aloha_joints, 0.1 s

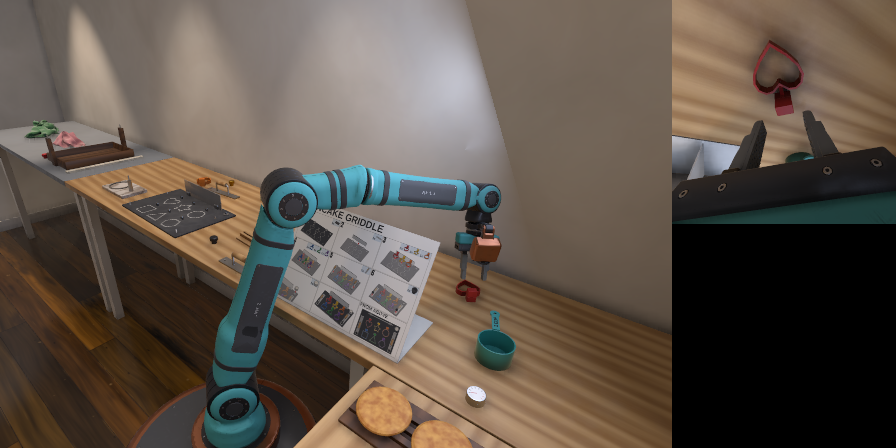R joints 36 13 88 -17 86 113, 586 -467 80, -26 -16 -95, 53 -85 0, 48. Base. Camera -435 -693 695, 74 52 -43, 58 -81 3
[0.636, 0.220, 1.531, -0.292, 1.508, 1.978, 0.43, 0.000, 0.000, 0.000]

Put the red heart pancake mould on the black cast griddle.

[0.640, 0.224, 1.548, -0.290, 1.494, 1.995, 0.43, 0.000, 0.000, 0.000]
